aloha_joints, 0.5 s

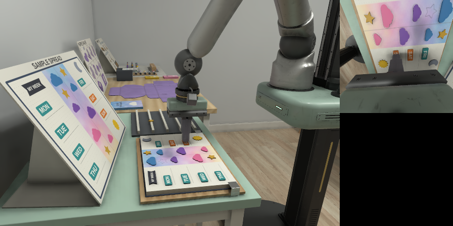R joints -42 44 -24 113 34 30 82, 471 184 41, 0 0 -100, 100 4 0, 0. Torso joints 539. Base. Camera 602 855 356, -11 -94 -33, -99 12 1
[-0.737, 0.761, -0.411, 1.977, 0.587, 0.519, 1.438, 0.00, 0.539, 0.000, 0.000, 0.000]

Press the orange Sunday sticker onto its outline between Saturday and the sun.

[-0.724, 0.782, -0.396, 1.972, 0.598, 0.502, 1.427, 0.00, 0.539, 0.000, 0.000, 0.000]
